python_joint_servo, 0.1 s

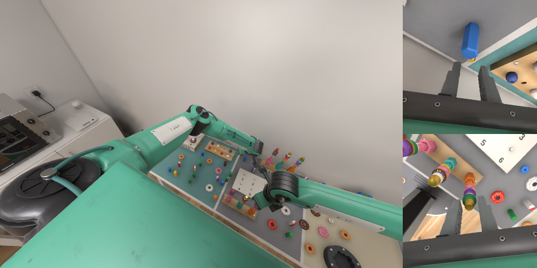R joints 70 36 -102 126 -117 81 45, 384 -103 172, 1 1 -100, 76 -65 0, 25. L joints 73 3 -119 59 57 -61 -70, 706 48 38, 40 25 -88, -53 85 -1, 28. Torso joints 802. Base. Camera 125 37 791, 58 33 -75, 49 -87 0
right.servo_j([1.230, 0.624, -1.776, 2.201, -2.050, 1.416, 0.783])
right.gripper.move(0.025)
left.servo_j([1.269, 0.049, -2.084, 1.023, 0.991, -1.065, -1.213])
left.gripper.move(0.028)
torso.move(0.802)
base.move(0.000, 0.000, 0.000)

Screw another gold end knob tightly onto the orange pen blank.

right.servo_j([1.294, 0.614, -1.843, 2.200, -2.024, 1.360, 0.300])
